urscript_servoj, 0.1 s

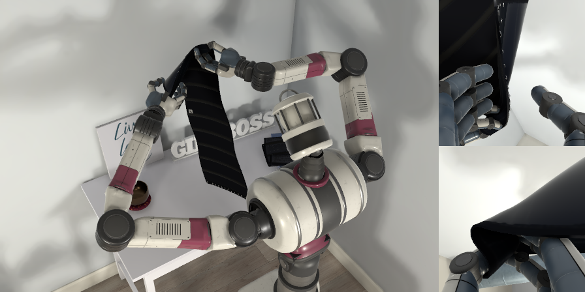R joints 130 25 89 108 35 57 104, 564 61 1531, 88 46 10, -3 27 -96, 0, tips 0 -2 143, 23 -6 143, 0 13 150, -23 -9 141. L joints 127 70 82 117 94 20 80, 557 185 1443, 73 -68 -3, 61 63 47, 44, tips 0 32 145, 23 -30 147, 0 -30 147, -23 -30 147. Torso joints 279. Camera -673 724 2370, 64 -38 -67, -52 -85 -2
servoj([2.2735, 0.4298, 1.5578, 1.8857, 0.6079, 0.9914, 1.8108]) # right
rq_move(255) # right
set_thumb([0.000, -0.002, 0.143]) # right
set_index([0.023, -0.006, 0.143]) # right
set_middle([0.000, 0.013, 0.150]) # right
set_ring([-0.023, -0.009, 0.141]) # right
servoj([2.2201, 1.2291, 1.4228, 2.0468, 1.6479, 0.3449, 1.3919]) # left
rq_move(165) # left
set_thumb([0.000, 0.032, 0.145]) # left
set_index([0.023, -0.030, 0.147]) # left
set_middle([0.000, -0.030, 0.147]) # left
set_ring([-0.023, -0.030, 0.147]) # left
set_torso([0.279])

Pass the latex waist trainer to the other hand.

servoj([2.2743, 0.4306, 1.5579, 1.8862, 0.6070, 0.9908, 1.8091]) # right
set_thumb([0.000, 0.018, 0.131]) # right
set_index([0.023, -0.011, 0.140]) # right
set_middle([0.000, -0.010, 0.140]) # right
set_ring([-0.023, -0.010, 0.140]) # right
servoj([2.2292, 1.1596, 1.4906, 1.9213, 1.9934, 0.5395, 1.1483]) # left
rq_move(164) # left
set_thumb([0.000, 0.033, 0.145]) # left
